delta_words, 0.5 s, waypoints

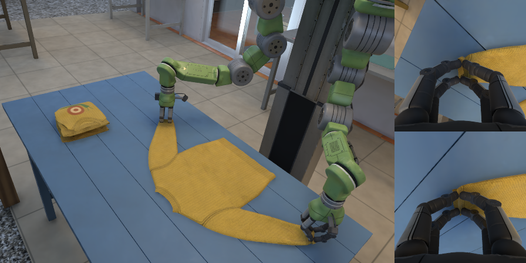R -67 762 1137, 0 100 0, 0 0 -100, 0, tips 18 -9 143, 18 6 142, -18 8 143, -18 -8 142. L 436 750 559, 1 100 0, -98 1 20, 0, tips 18 9 143, 18 -5 142, -18 -7 143, -18 7 143. Base. Camera 775, 6 58 81, 99 -10 0

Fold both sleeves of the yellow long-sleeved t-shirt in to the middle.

R right 1 down 3 tipaway 0t500523487i500470480m500468480r500532479 L left 14 up 33 away 14 cw 5t500476486i500531479m500533478r500467478 B500500500
